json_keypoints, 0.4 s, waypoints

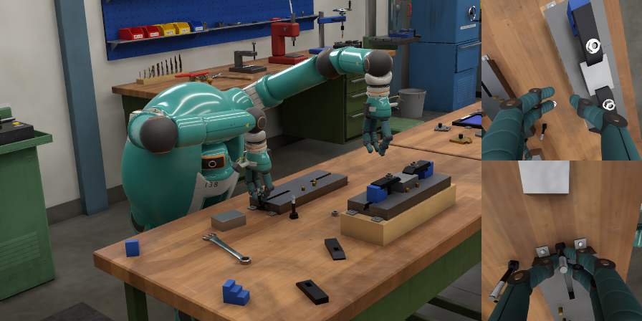R 382 -69 52, -6 15 -99, -99 14 8, 0, tips 0 -9 146, 12 11 147, -12 4 145. L 639 135 186, 0 0 -100, 91 -42 0, 22, tips 0 20 145, 12 -19 147, -12 -19 147. Base. Camera 1550 -1306 665, -68 68 -28, 71 70 -5
{"right": {"points": [389.3, -86.4, 170.3, 392.0, -70.3, 51.0, 372.2, -67.6, 52.6], "thumb": [0.0, -9.0, 145.6], "index": [11.5, 10.7, 147.2], "middle": [-11.5, 4.5, 145.2]}, "left": {"points": [638.6, 135.5, 305.7, 658.1, 126.6, 185.7, 619.9, 144.4, 185.6], "thumb": [0.0, 20.3, 145.3], "index": [11.5, -18.8, 146.7], "middle": [-11.5, -18.8, 146.7]}, "base": [0.0, 0.0, 0.000]}

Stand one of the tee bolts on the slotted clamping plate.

{"right": {"points": [387.8, -81.5, 171.3, 390.6, -64.2, 52.2, 370.9, -61.4, 53.8], "thumb": [0.0, -5.1, 144.2], "index": [11.5, 5.2, 145.3], "middle": [-11.5, 4.9, 145.8]}, "left": {"points": [638.5, 135.3, 305.7, 658.1, 126.4, 185.8, 619.7, 144.3, 185.7], "thumb": [0.0, 20.7, 145.1], "index": [11.5, -19.2, 146.8], "middle": [-11.5, -19.2, 146.8]}, "base": [-0.1, 0.0, 0.000]}
